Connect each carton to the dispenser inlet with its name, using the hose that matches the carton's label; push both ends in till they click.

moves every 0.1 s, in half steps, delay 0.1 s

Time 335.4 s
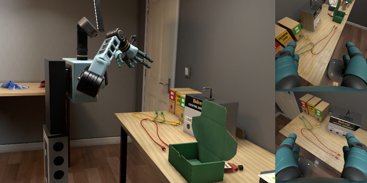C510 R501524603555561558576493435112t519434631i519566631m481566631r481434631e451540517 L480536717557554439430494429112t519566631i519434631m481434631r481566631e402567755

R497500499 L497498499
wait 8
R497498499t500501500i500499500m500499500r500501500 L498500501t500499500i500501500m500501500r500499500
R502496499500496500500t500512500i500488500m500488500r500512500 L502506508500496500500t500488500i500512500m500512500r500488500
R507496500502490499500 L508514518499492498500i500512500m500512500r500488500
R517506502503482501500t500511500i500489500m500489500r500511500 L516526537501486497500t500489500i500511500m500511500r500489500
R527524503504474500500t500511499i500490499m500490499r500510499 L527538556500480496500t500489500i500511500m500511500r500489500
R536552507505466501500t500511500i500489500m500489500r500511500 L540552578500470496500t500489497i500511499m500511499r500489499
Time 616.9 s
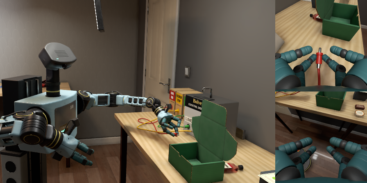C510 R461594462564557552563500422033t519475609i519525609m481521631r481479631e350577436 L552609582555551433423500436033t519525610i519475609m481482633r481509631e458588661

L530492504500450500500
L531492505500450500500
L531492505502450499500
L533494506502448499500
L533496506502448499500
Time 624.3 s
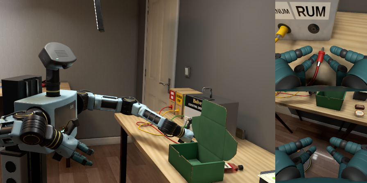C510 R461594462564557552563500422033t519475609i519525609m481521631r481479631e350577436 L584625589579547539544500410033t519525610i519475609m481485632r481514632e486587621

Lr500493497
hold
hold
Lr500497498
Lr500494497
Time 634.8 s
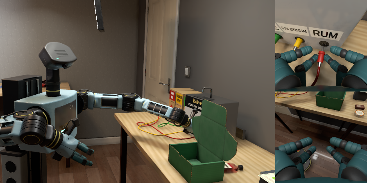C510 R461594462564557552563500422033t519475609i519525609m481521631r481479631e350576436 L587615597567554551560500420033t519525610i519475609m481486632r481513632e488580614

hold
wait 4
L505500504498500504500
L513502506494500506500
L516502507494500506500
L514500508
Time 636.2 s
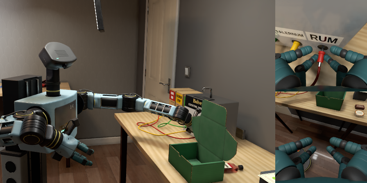C510 R461594462564557552563500422033t519475609i519525609m481521631r481479631e350576436 L591615598565558549560500420033t519525610i519475609m481486632r481513632e489580611

hold
hold
L499500503
hold
hold
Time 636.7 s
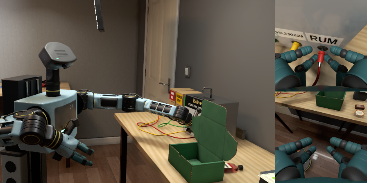C510 R461594462564557552563500422033t519475609i519525609m481521631r481479631e350576436 L591615598565558549560500420033t519525610i519475609m481486632r481513632e489580610

L502500503500502500500
L505500504502506499500
L506500506504510495500
L506500506505516493500
L506500506506520490500
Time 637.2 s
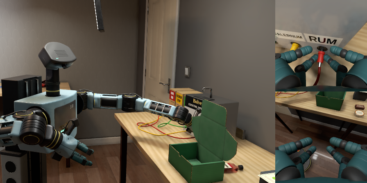C510 R460594462564557552563500422033t519475609i519525609m481521631r481479631e350576436 L591615598567557547557500418033t519525610i519475609m481486632r481513631e489580611

L507500508506522487500
L507500508506520487500
L506500506505516488500
hold
L506500506502506496500
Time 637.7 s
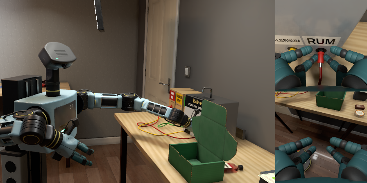C510 R460594462564557552563500422033t519475609i519525609m481521631r481479631e350576436 L592615599577549540546500411033t519525610i519475609m481486632r481513631e487581620

hold
hold
hold
Lm500494500r500508500
Lm500488500r500511500
L504498502499500498500r500510499
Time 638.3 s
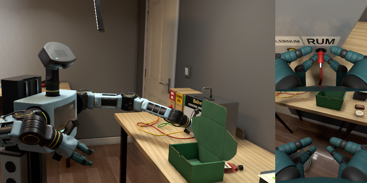C510 R460594462564557552563500422033t519475609i519525609m481521631r481479631e350576436 L592615599578549539544501410033t519525610i519475609m481486632r481513631e487581621

L498498501m500489499r500509499
Lm500499499r500502500
Lm500503499r500499500
Lm500505500
Lr500498500
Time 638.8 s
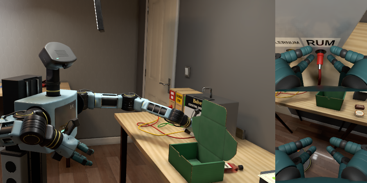C510 R461594462564557552563500422033t519475609i519525609m481521631r481479631e350576436 L593615599578548539544500410033t519525610i519475609m481475631r481523631e487581621

hold
hold
L494498501496500498500
L489500501490500494500
L483502503481500490500
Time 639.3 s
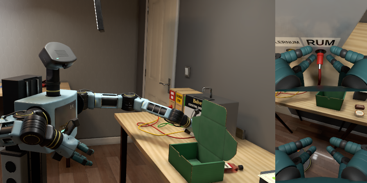C510 R461594462564557552563500422033t519475609i519525609m481521631r481479631e350576436 L593615599579548538544499410033t519525610i519475609m481479631r481521631e487581621

L476502502470500485500
L470502501465500483500
L469502502464502481500
L473502502470502485500
L480502502478500490500
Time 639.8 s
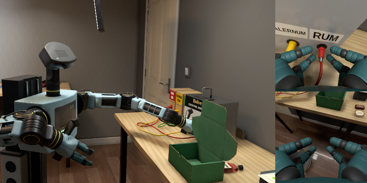C510 R461594462564557552563500422033t519475609i519525609m481521631r481479631e350576436 L588615599584547528543476413033t519525610i519475609m481479631r481521631e483583631

L489502501487500494500
hold
hold
L498498501
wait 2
Lm500512499r500489500
hold
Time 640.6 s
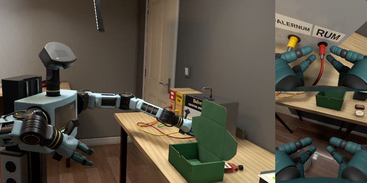C510 R461594462564557552563500422033t519475609i519525609m481521631r481479631e350576436 L586616599586545524541468415033t519525610i519475609m481479631r481521631e481584635

Lm500512499r500489500
Lm500508499r500492499
Lm500507499r500487497
Lm500510497r500486496
Lm500514495
Lm500516494r500488496
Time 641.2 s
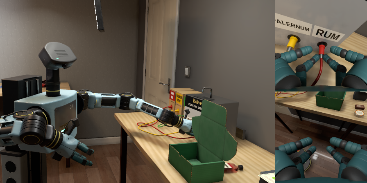C510 R461594462564557552563500422033t519475609i519525609m481521631r481479631e350576436 L586616599586545524541468415033t519525610i519475609m481490632r481511632e481584635

Lm500517493
Lm500518491
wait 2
L508498507
L517498509501500502500
L519498510510500506500
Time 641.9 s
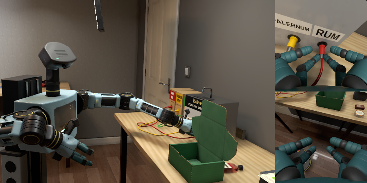C510 R460594462564557552563500422033t519475609i519525609m481521631r481479631e350576436 L587616599586546524541468415033t519525610i519475609m481491631r481512633e481584635

L517498506520500511500m500503498
L516500507529498514500m500504498
L515502505534498515500m500507497
L515502505536498514500m500512495
L515500505537498516500m500516493
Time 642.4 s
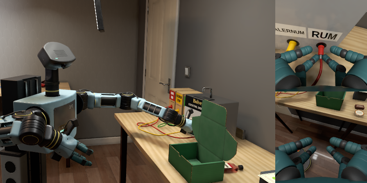C510 R460594462564557552563500422033t519475609i519525609m481521631r481479631e350576436 L588615598582548530543483411033t519525610i519475609m481489631r481510632e484582630

L515502505537498516500
L515502505535498517500
L512502505534500515500
L509500504534500515500
L510502506536500514500
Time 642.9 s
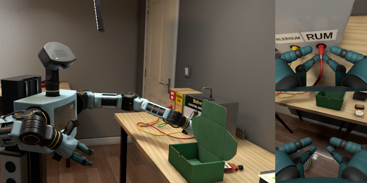C510 R460594462564557552563500422033t519475609i519525609m481521631r481479631e350576436 L589615597576549543543513411033t519525610i519475609m481490631r481511632e487581621

L510504506534498515500
L511504507525498511500
hold
hold
hold
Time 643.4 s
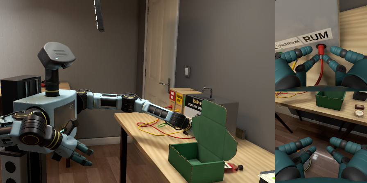C510 R460594462564557552563500422033t519475609i519525609m481521631r481479631e350576436 L590616596571547552541532415033t519525610i519475609m481490631r481511632e489581612

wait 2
L500500504
L492498498
L491498496
hold
L492496498502500499500m500506499
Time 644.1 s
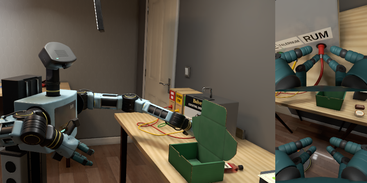C510 R461594462563557552563500422033t519475609i519525609m481521631r481479631e351576436 L590616596571546552541532415033t519525610i519475609m481491631r481511632e488580612

Lm500508498
Lm500512496
Lm500515494
Lm500492499r500511500
Lr500508498
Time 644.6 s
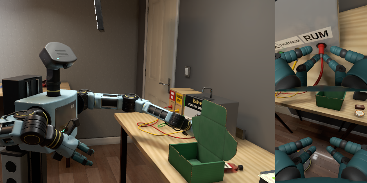C510 R461594462564557552563500422033t519475609i519525609m481521631r481479631e350576437 L589616596572546553542533415033t519525610i519475609m481491632r481511633e488580613

Lm500492498r500508498
Lm500489499r500507499
Lm500494500r500504500
Lm500497501r500502500
hold
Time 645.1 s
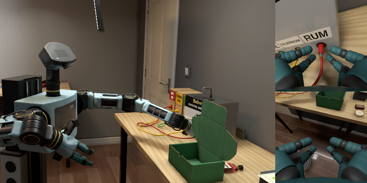C510 R461594462564557552563500422033t519475609i519525609m481521631r481479631e350576436 L589615596572546553542533415033t519525610i519475609m481478631r481522631e488580613

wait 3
L496492500
L492484498497500499500
L483470494493500500500
L474458492487498498500
L465446490478498499500
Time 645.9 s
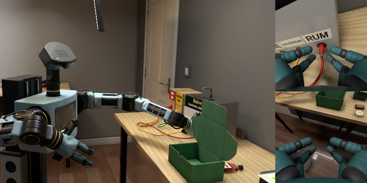C510 R461594462564557552563500422033t519475609i519525609m481521631r481479631e350576436 L588613595572546552541532415033t519525610i519475609m481479631r481522631e488579614

L459438489474498499500
L456430488471498498500
L457424490474498499500
L460416491481498499500
L464412493
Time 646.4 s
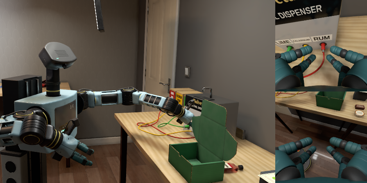C510 R461594462564557552563500422033t519475609i519525609m481521631r481479631e350576436 L579599592572554543543515411033t519525610i519475609m481479631r481522631e486574622

L466408492496498500500
L467406491
L465414490
L462426490
L455452489
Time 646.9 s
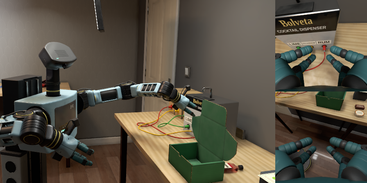C510 R461594462564557552563500422033t519475609i519525609m481521631r481479631e350576436 L572581590572555542543512411033t519525610i519475609m481479631r481522631e485566625

L450478489
L449508488
L452524488
L460530491
L471524494
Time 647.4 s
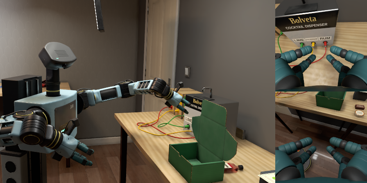C510 R461594462564557552563500422033t519475609i519525609m481521631r481479631e350576436 L563578587572555542543512411033t519525610i519475609m481479631r481522631e483565627

L482516497
hold
hold
hold
hold
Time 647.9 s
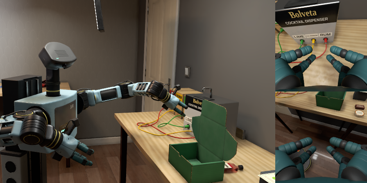C510 R461594462564557552563500422033t519475609i519525609m481521631r481479631e350576436 L560582586572555542543512411033t519525610i519475609m481479631r481522631e483566629

hold
hold
hold
hold
hold
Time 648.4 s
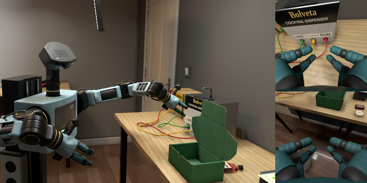C510 R461594462564557552563500422033t519475609i519525609m481521631r481479631e350576436 L560582586572556542544512411033t519525610i519475609m481479631r481522631e483566628

done
